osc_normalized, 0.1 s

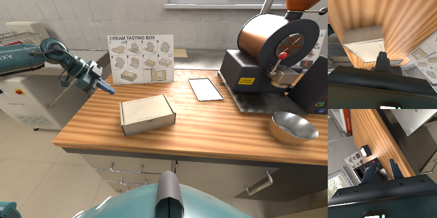R 211 -720 196, 63 -43 -65, -54 36 -76, 40. L 534 237 150, 23 -52 -82, 97 6 24, 0. Base. Head 2 42. Camera 112 3 440, 74 2 -68, 3 -100 0

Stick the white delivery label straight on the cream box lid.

[0.000, 0.000, 0.000, 0.000, 0.000, 0.000, 0.27, 0.000, 0.000, 0.000, 0.000, 0.000, 0.000, 1.00, 0.008, -0.101, 0.044, 0.000, 0.000]
